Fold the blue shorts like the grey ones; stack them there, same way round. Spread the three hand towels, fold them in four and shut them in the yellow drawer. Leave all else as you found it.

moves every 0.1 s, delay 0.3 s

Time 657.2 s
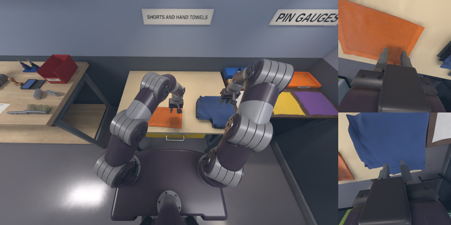C558 R597655370505600508600495500033e572553316 L512677366493600500600507500037e491570325 E500558

L507502497500501500500
L515505495500502501500
L520510493500504503500
L523514492501505503500
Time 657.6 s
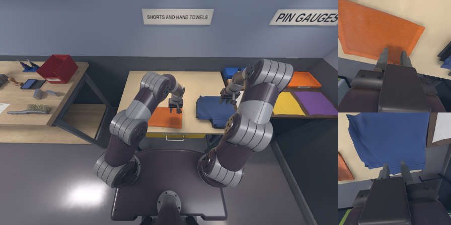C558 R597655370505600508600495500033e572553316 L512677366493600500600507500037e490570325 E500558

L520519492501504503500
L515522493500503503500
L509521495500502503500
L506517497
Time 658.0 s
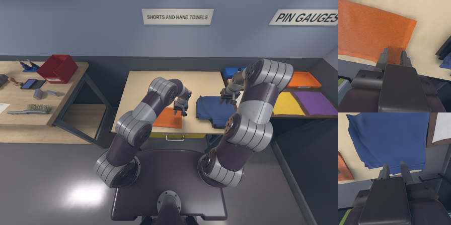C558 R597655370505600508600495500033e572553316 L520683364489599501599511494037e496575324 E500558

L502509498501501501500
hold
hold
hold
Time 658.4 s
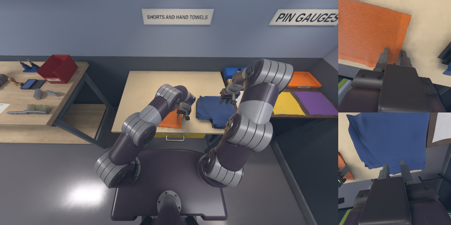C558 R597655370505600508600495500033e571553316 L524691362485599501598515492037e502584324 E500558

hold
L499502500
L499504499
L499505499
L499505499
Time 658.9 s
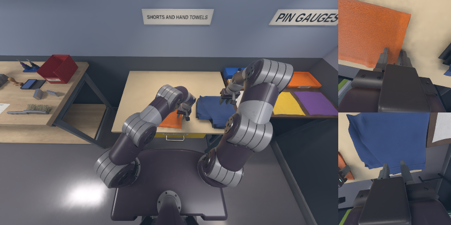C558 R597655370505600508600495500033e572553316 L524691362484599502598516492037e502584324 E500558

L499505499
L500505499
L500505499
L499499499
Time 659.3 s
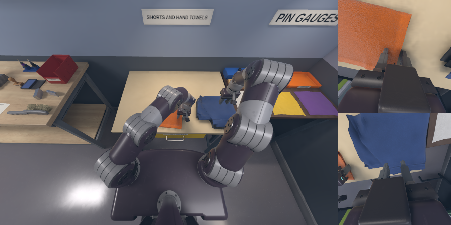C558 R597655370505600508600495500033e571553316 L524694362484599502598516492036e503586324 E500558

hold
hold
hold
hold
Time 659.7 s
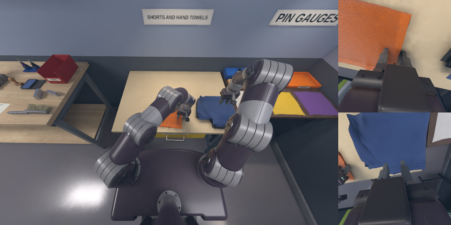C558 R597655370505600508600495500033e572553317 L524694362484599502598516492036e503587324 E500558

hold
hold
hold
L499500499
hold
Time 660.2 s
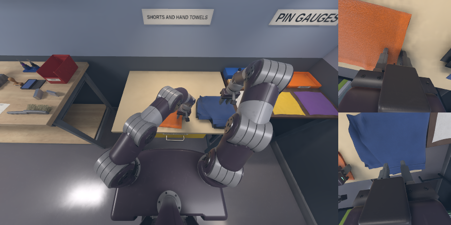C558 R597655370505600508600495500033e572553316 L524694362484599502598516492037e503586324 E500558

L499500499500500499491
hold
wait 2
L500501499
hold
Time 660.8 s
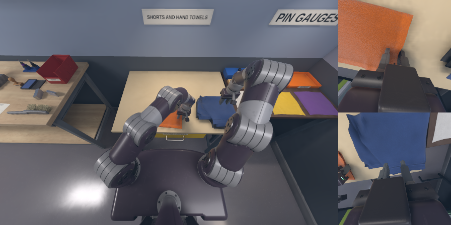C558 R597655370505600508600495500033e572553316 L524694362485599502598515491028e503586324 E500558

L499500499
hold
L499500499500500500490
L499500499500500500490
L499500499500500500490
hold
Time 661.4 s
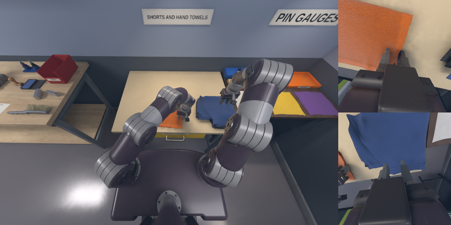C558 R597655370505600508600495500033e572553317 L524694362485599502598515492028e503586324 E500558

L500501499500500500509
hold
hold
L499500499500500499497
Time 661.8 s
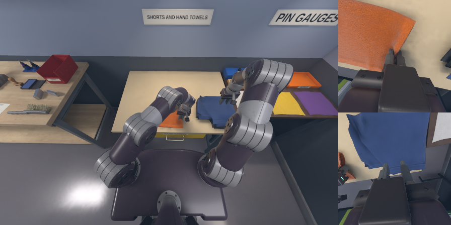C558 R597655370505600508600495500033e572553317 L524694362484599502598516491011e503586324 E500558

hold
hold
hold
hold
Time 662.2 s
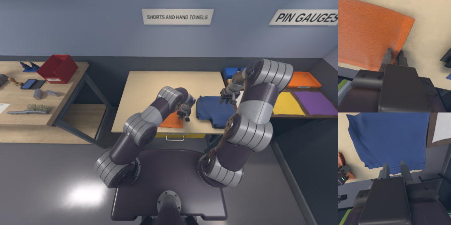C558 R597655370505600508600495500033e571553316 L524694362484599502598516491020e503587324 E500558

L499500498500500500493
hold
hold
hold
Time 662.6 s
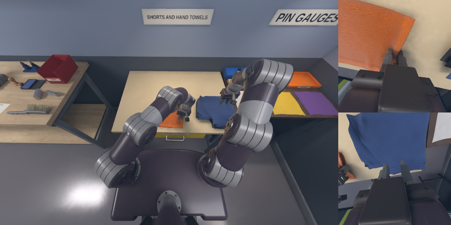C558 R597655370505600508600495500033e572553316 L524694362485599502598515491011e503586324 E500558

L499501499500500500494
L499500498500500500494
hold
hold
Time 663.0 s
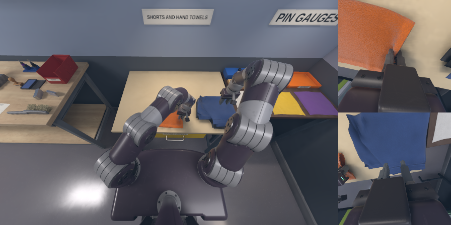C558 R597655370505600508600495500033e572553316 L524694362485599502598516491006e503586324 E500558

L499501499
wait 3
L495494499
L490487499499499499500
L485481500499499498490
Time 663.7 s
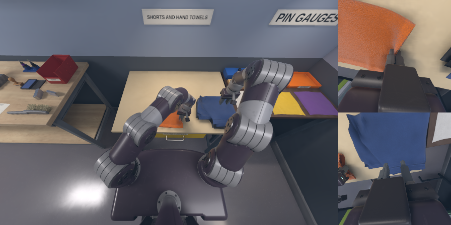C558 R597655370505600508600495500033e572553317 L524694362484599502598516491006e503586324 E500558

L481476501499499497500
L478474501500500496500
L477475501500500496500
L477476501499499495500
